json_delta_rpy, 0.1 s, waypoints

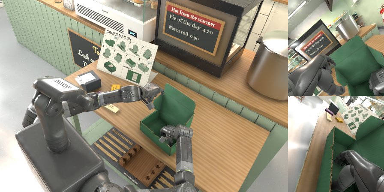R 534 -39 817, 1 1 -100, 34 94 1, 59, tips 15 8 124, 21 82 125, 4 83 125, -13 84 122, -27 86 109. L 540 67 1057, 39 1 -92, -92 -2 -39, 49, tips 15 -3 124, 15 -89 125, 6 -44 74, -10 -40 66, -21 -39 60. Base. Camera -113 -475 1896, 52 50 -70, 73 -69 5

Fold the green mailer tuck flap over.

{"right": {"position": {"x": -1.8, "y": -2.2, "z": -11.6}, "rotation": {"roll": -0.2, "pitch": 0.4, "yaw": 0.0}, "grip": 0.60, "thumb": {"thumb_x": 0.1, "thumb_y": 1.3, "thumb_z": 0.3}, "index": {"index_x": 0.0, "index_y": 0.3, "index_z": 0.4}, "middle": {"middle_x": 0.1, "middle_y": 0.0, "middle_z": 0.4}, "ring": {"ring_x": 0.0, "ring_y": 0.8, "ring_z": 0.0}, "little": {"little_x": -0.1, "little_y": 0.1, "little_z": -0.4}}, "left": {"position": {"x": 34.7, "y": -9.5, "z": 45.0}, "rotation": {"roll": -0.2, "pitch": -0.7, "yaw": -0.3}, "grip": 0.39, "thumb": {"thumb_x": 0.0, "thumb_y": -8.2, "thumb_z": 0.0}, "index": {"index_x": 0.0, "index_y": 8.1, "index_z": 0.0}, "middle": {"middle_x": 0.0, "middle_y": 0.5, "middle_z": -0.1}, "ring": {"ring_x": 0.0, "ring_y": 0.0, "ring_z": 0.1}, "little": {"little_x": 0.4, "little_y": -0.1, "little_z": -0.1}}, "base": {"forward": -0.1, "left": -0.1, "turn_left": 0.0}}
